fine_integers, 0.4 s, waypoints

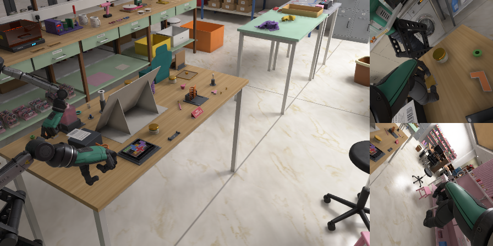R 498 -282 340, 32 -4 -94, 84 47 27, 24, tips 16 20 106, 17 74 108, 6 43 74, -10 40 66, -22 39 60. L 244 417 57, 3 2 -100, 73 68 4, 17, tips 17 -24 107, 17 -68 108, 6 -45 63, -10 -42 56, -22 -42 51. Base. Camera 541 -1084 1004, 20 82 -53, 97 -24 0
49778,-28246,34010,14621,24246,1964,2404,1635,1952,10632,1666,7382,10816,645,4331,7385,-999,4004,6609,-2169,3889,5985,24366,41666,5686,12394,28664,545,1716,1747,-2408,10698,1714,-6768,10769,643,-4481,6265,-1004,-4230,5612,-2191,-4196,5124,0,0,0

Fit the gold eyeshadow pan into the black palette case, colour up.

49769,-28263,34003,14621,24248,1968,2447,1649,1912,10634,1664,7387,10811,647,4331,7395,-999,4003,6613,-2150,3891,5996,28577,36571,11014,4861,29771,1471,175,1744,-3205,10390,1916,-5900,10424,644,-4484,6227,-1011,-4282,5597,-2134,-4169,5127,-3,16,1
